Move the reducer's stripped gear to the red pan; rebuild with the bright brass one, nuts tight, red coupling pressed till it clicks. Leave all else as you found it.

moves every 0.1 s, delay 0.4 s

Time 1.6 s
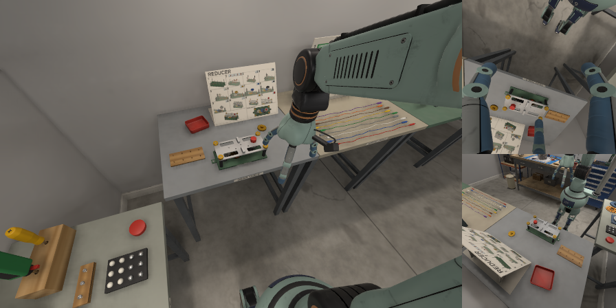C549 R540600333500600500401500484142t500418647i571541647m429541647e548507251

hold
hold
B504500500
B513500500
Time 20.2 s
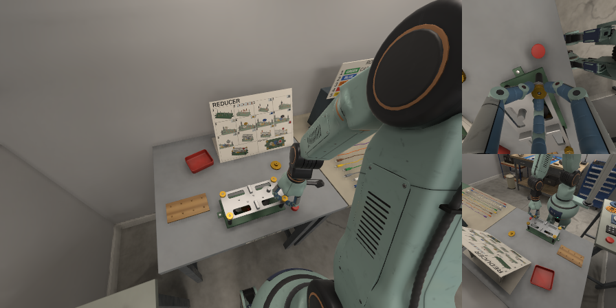C549 R552657329500600499451499413020t500482647i515509647m484509647e549517289

R500500500500559500500i501501500
R500500500500559500500i501500500m499500500
R500500500500559500500i501500500
R500500500500558500500
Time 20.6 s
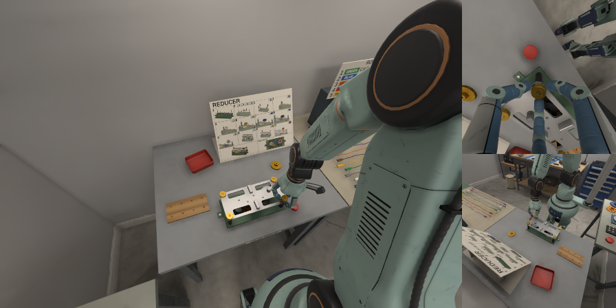C549 R551657329500600500416500446029t500477647i519511647m481511647e549517289

R500500500500558500500
R500500500499559500500
R500500500499558500500
R500500501500558500500
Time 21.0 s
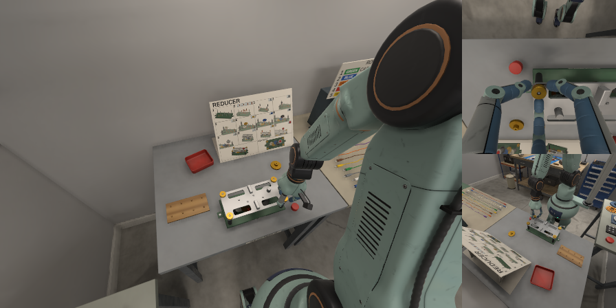C549 R551657329500600500405500532030t500477647i520511647m480512647e549517289

R500500500500559500500
R500500500500559500500
R500500500500558499500
R500500500500558499500
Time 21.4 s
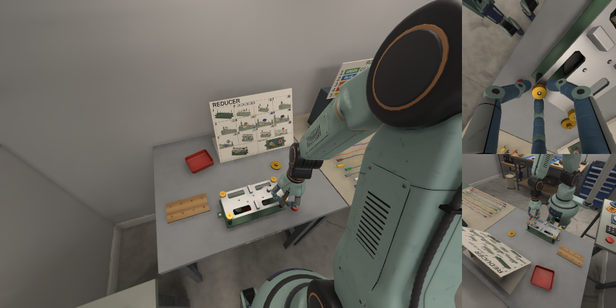C549 R551657329500600499477501597031t500477647i520512647m480512647e549517289

R500500500500559500500
R500500500500559500500
R500500500500558500500
R500500500500558500500
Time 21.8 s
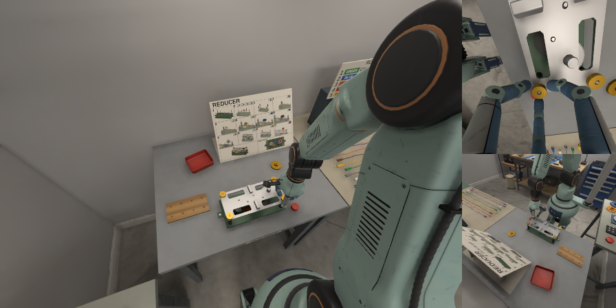C549 R551657329500600499552501586031t500477647i520512647m480512647e549517289

R500500500500559500500
R500500500500558499500
R500500500500558499500
R500500500500558500500t500506500i495498500m505497500
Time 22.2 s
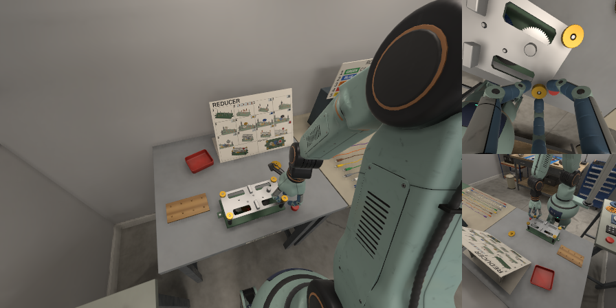C549 R551657329500600499600500502031t500477647i520512647m480512647e549517290

R500500500500559500500
R500500500500555499500t500506500i495497500m505497500
R500500500500534499500t500501500i495497500m505497500
R500500499500512500500t500505498i495498498m505497498
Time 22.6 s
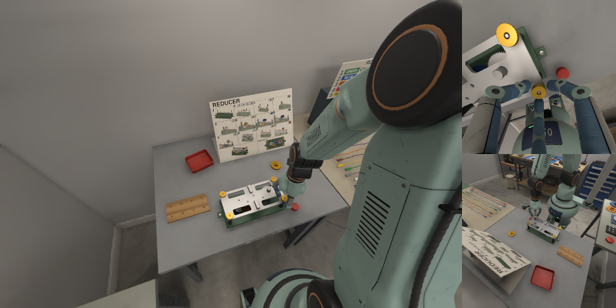C549 R551657329499600499565499424029t500478647i520511647m480511647e549517289

Rt500511495i487494493m513492493
Rt500518491i479490487m520488487
R500500500500496500500t500519490i478490486m521487486
R500499500500475500500t500512495i485495493m513491492
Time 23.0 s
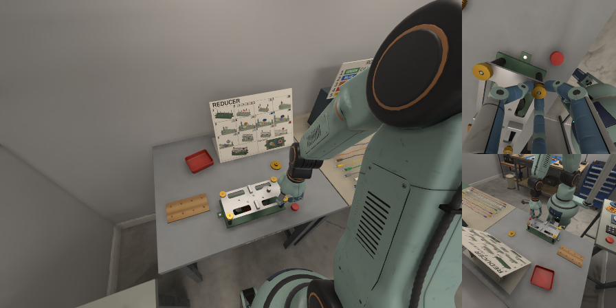C549 R551657329500600499517499401022t500481648i517509648m484510648e549517289

R500499500500453500500t500511495i486496493
R500499499500443500500m514492492
R500499499500441500500t500513494i486493492m516491491
R500499499500442500500i485492492m518491490
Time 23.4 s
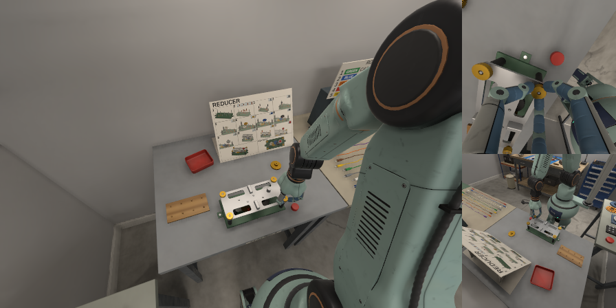C549 R551657329500600499524499403019t500483647i515508646m485509647e549517289

R500499499500442501500t500514493i484492491m518491489
R500499499500441501500
R500499499500442500500
R500499499500441500500
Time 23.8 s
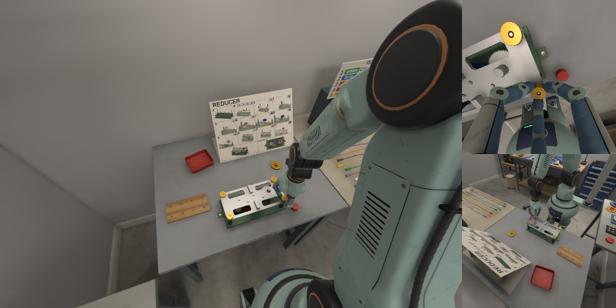C549 R552657329500600499589499455019t500482647i515509646m484508647e549517289

R501499499500441500500
R501499499500441500500
R501499499500442500500
R501499500500442500500
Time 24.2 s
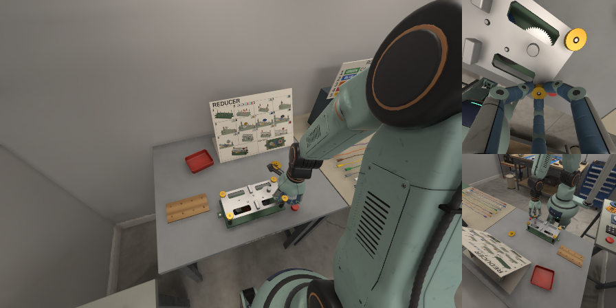C549 R551657329500600499586500551019t500483646i515509646m484509646e549517289

R501499500500441500500t500513494i483493491m517490491
R501499500500441500500
R501499500500442500500
R501499500500442500500
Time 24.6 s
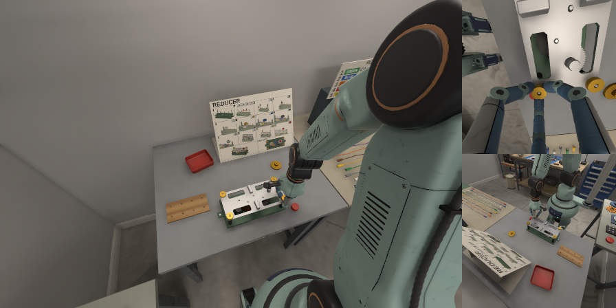C549 R551657329500600499525500597019t500483646i515509646m485509646e549517289

R501499501500441500500
R500499501500441500500
R500499501500442500500
R500499501500442500500
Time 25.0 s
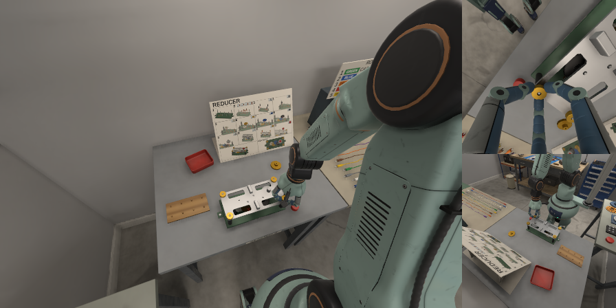C549 R551657329500600500441500581019t500483646i515509646m484509647e549517289

R500499501500441500500
R500499500500442500500
R499499500500442500500t500509496i488494494m514493493
R499499500500441500500t500503499i496498498m505497498
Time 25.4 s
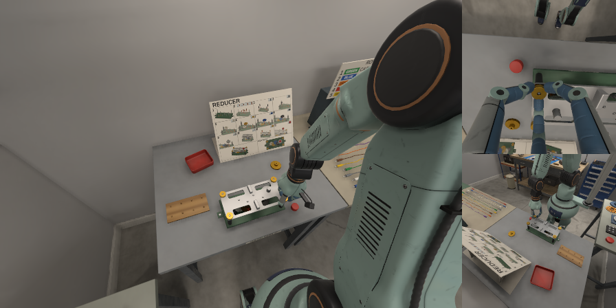C549 R551657329500600500400500504019t500483646i514509646m484509647e549517289

R499499500500449500500t500499500i501501500m499501500
R499499500500491500500t500497500i503502500m497502500
R500500500500535500500t500496500i504503500m496503500
R500500500500555500500
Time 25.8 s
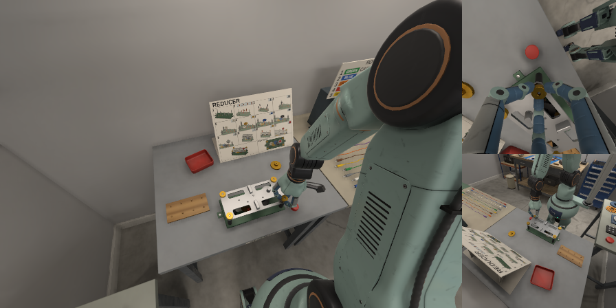C549 R551657329500600499434499425019t500483647i515509646m484509647e549517289

R500500500500559500500i502501500
R500500500500558500500
R500500500500558499500t500499499
R500500500500559499500
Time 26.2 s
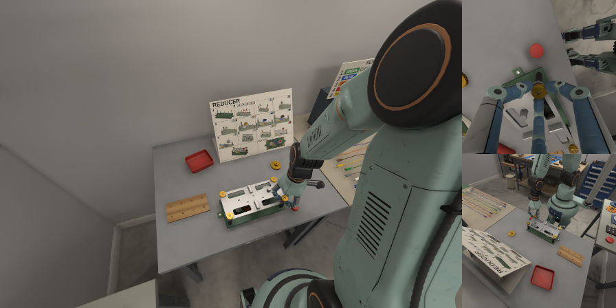C549 R551657329500600499429499429027t500479647i518511646m481511647e549517289

R500500500500559500500
R500500500500558500500i501500500
R500500500500559500500
R500500500500560500500
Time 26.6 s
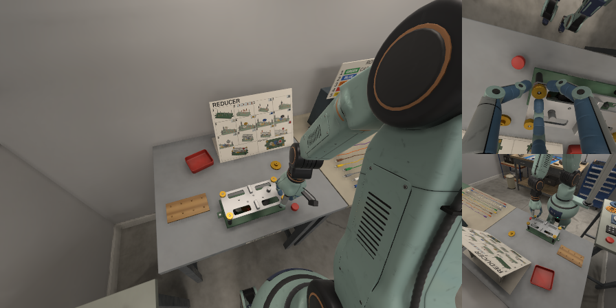C549 R551657329500600500401501510031t500477647i520512646m479512647e549517289

R500500500500559500500
R500500500500558500500
R500500500500558500500
R500500500500559500500
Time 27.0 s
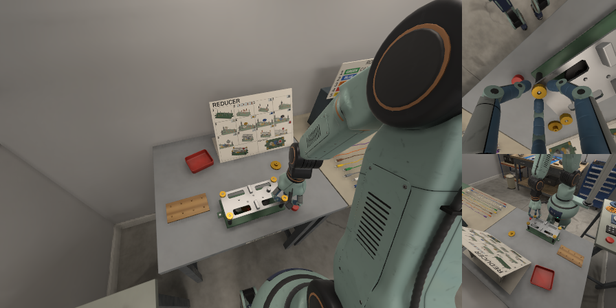C549 R551657329501600499446501584031t500477646i520512647m479512647e549517289

R500500500500559500500
R500500500500558500500
R500500500500558500500
R500500500500559500500
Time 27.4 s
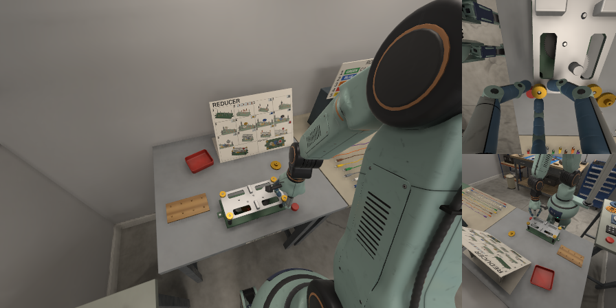C549 R551657329500600499531501595031t500477646i520512647m479512647e549517289

R500500500500559499500
R500500500500559499500
R500500500500559500500
R500500500500558500500
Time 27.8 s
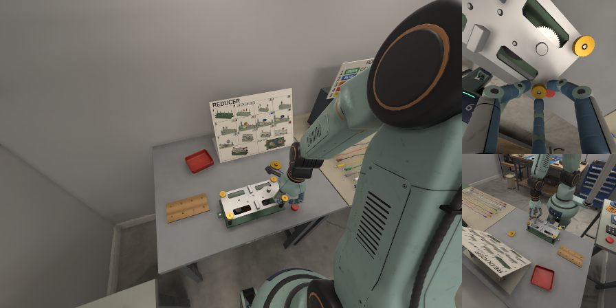C549 R551657329500600499594501535031t500477646i520512647m479512647e549517289

R500500500500558499500t500504500i496497500m506497499
R500500500500559499500
R500500500500555500500t500504501i496497500
R500500500500534500500i495498500m504498500
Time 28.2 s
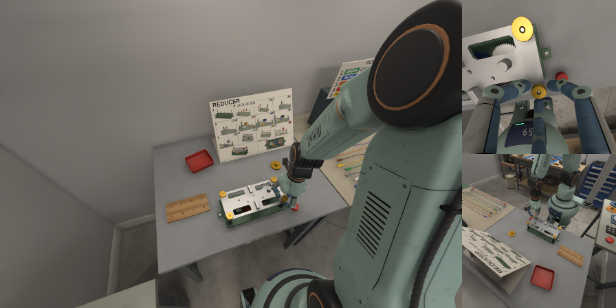C549 R551657329499600499586500448031t500477646i520512647m479512647e549517289

R500500500500511500500t500501500i499500500m501499500
Rt500505497i493497496m507495496
Rt500510495i487493493m512491493
R500500500500496500500t500513494i483491491m516489491
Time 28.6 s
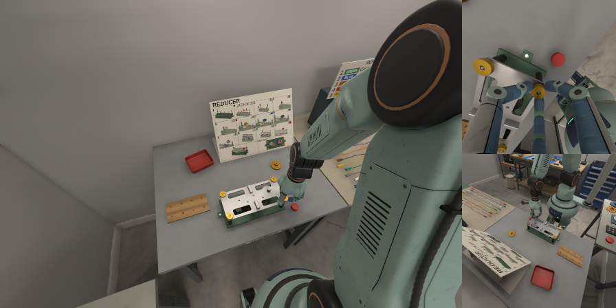C549 R552657329499600499521499402023t500480647i517509647m484510647e549517289

R500499500500475500500t500510495i487493493m512491493
R500499500501453500500t500508497i490494495m510493495
R499500500501444500500t500508496i490494494m511493494
R499499500500442500500t500510496i488493494m513492493
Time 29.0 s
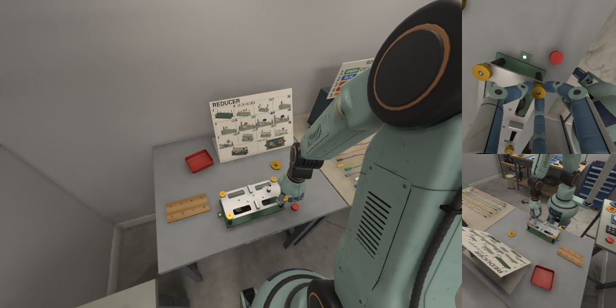C549 R551657329499600499518499402020t500482646i516509646m485510646e549517289

R500499500500442500500t500511495i486492492m514491492
R500500500500441500500i485491491m515490491
R499499499500441500500t500511494
R499499499500441500500i486491492
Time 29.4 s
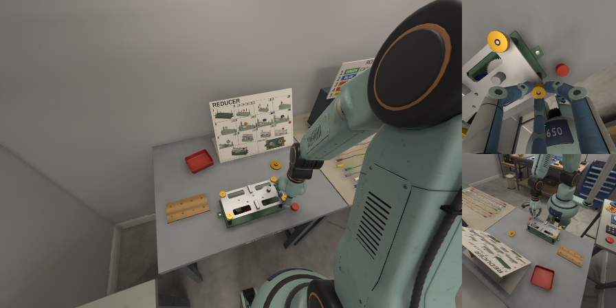C549 R551657329500600500577500436020t500482646i516509646m485509646e549517289

R500499499500441500500
R500499499499441500500
R500499499499441500500
R500499499500442501500
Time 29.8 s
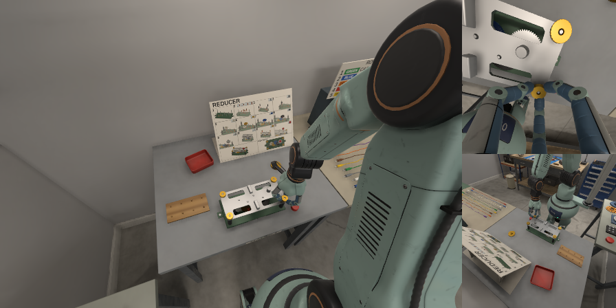C549 R551657329500600499598500520019t500482646i515509646m485509646e549517289

R500499499500442501500
R500499499500442500500
R500499499500442500500
R501499499500441500500
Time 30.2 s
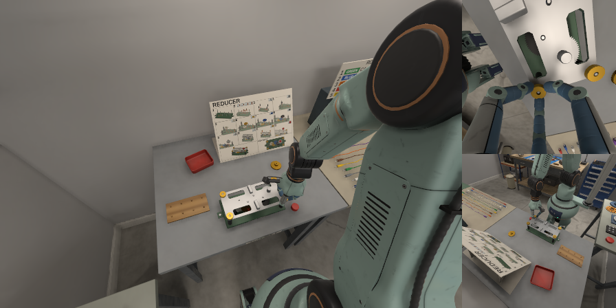C549 R551657329500600499546501589019t500482646i515508646m486509646e549517289

R501499499500441500500
R501499499500441500500
R501499499500441500500
R501499500500441500500
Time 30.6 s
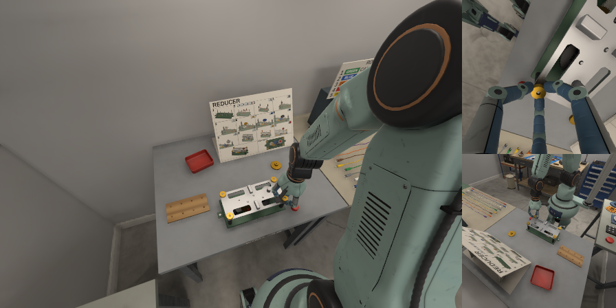C549 R551657329500600500460500592019t500482646i515508646m486509646e549517289

R501499500500442500500
R501499500500441500500
R501499500500441500500
R501499500500442500500t500508497i489493495m511492494
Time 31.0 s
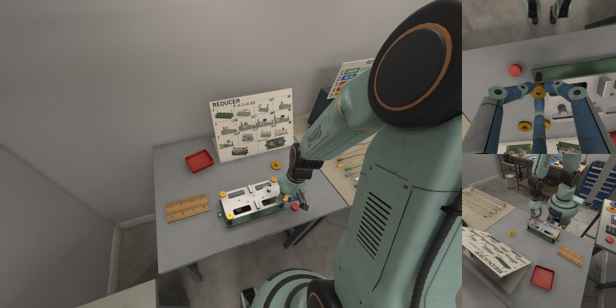C549 R551657329500600500403500526019t500482645i515509646m486509646e549517289

R501499500500442500500t500503499i496498498m504497498
R500499500501450500500t500499500i501501500m499501500
R500499501501491500500t500497500i503502500m498502500
R500500501500535499500
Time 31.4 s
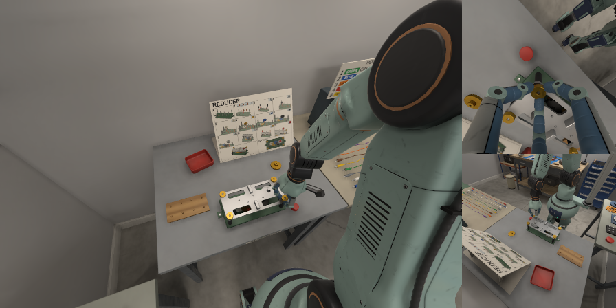C549 R551657329499600499419499441019t500482645i515509646m485509646e549517289

R500500500500555499500
R500500500500559500500t500500499i501500500
R500500500500558500500
R500500500500558500500t500499500i502501500m498501500
